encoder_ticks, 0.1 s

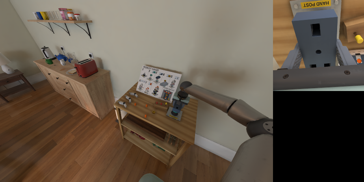R joints 26 62 76 88 -69 73 -122, 631 157 910, 18 0 -98, 1 100 0, 58. Torso joints 462. Base. Camera 7 193 1485, 67 39 -63, 51 -86 0
2346,2753,2910,3047,1259,2876,656,58,462,0,0,2048

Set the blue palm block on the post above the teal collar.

2346,2756,2906,3050,1255,2870,659,48,462,0,0,2048
